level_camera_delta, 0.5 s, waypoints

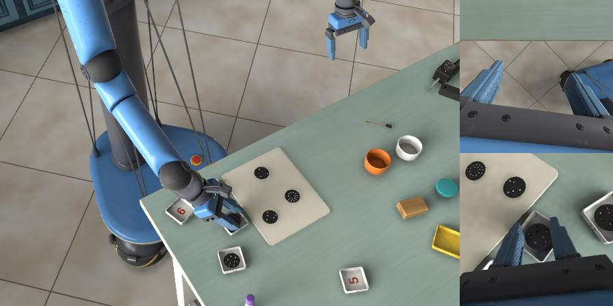R 54 1313 707, 66 74 -10, -15 0 -99, 41. L 383 1191 1206, 17 97 -19, -92 9 -37, 94. Base. Camera 1342, 3 82 57, 100 -3 0

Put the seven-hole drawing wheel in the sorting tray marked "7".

R500504500499501501496 L500500500 B500500500
